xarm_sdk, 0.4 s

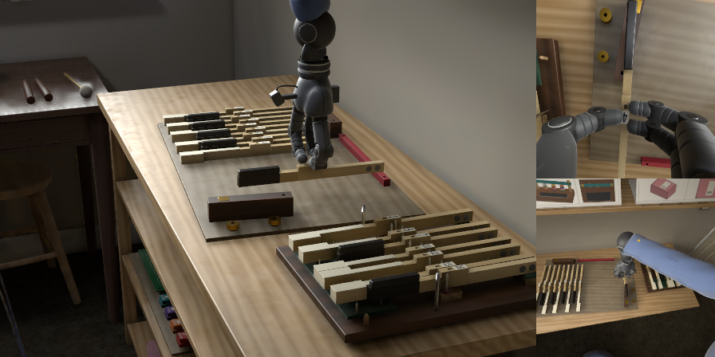R 779 -394 100, -1 1 -100, 4 100 1, 6, tips 0 -15 159, 15 13 160, -15 13 160. Base. Camera 173 -1884 714, 30 88 -37, 94 -33 -1
arm.set_servo_cartesian([778.6, -394.2, 99.7, 179.7, -0.3, 177.4])
arm.set_gripper_position(32)
arm.move_thumb(0.0, -15.2, 159.1)
arm.move_index(15.2, 13.1, 160.0)
arm.move_middle(-15.2, 13.1, 160.0)
base.move(0.0, 0.0, 0.0)

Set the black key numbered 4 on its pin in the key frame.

arm.set_servo_cartesian([798.5, -518.6, 116.5, 180.0, -0.3, 178.8])
arm.set_gripper_position(0)
arm.move_thumb(0.0, -7.5, 154.6)
arm.move_index(15.2, 7.0, 157.0)
arm.move_middle(-15.2, 7.5, 157.0)
base.move(0.0, -0.1, 0.0)
